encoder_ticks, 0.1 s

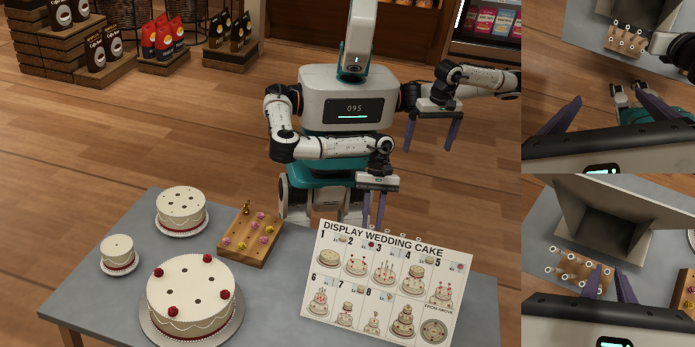R joints 92 9 -92 105 68 -96 108, 453 10 980, 41 -9 -91, -22 -98 -1, 30. L joints 127 54 -87 123 127 -105 74, 300 208 1167, 0 0 -100, 0 -100 0, 128. Torso joints 391. Base. Camera 1524 -502 1979, -80 12 -59, 11 99 4
3091,2147,1005,3242,2818,958,3278,30,3495,2661,1061,3443,3498,855,2895,128,391,0,0,2048

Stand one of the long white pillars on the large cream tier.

3086,2147,999,3239,2813,962,3273,30,3495,2661,1061,3443,3498,855,2895,128,391,0,0,2048
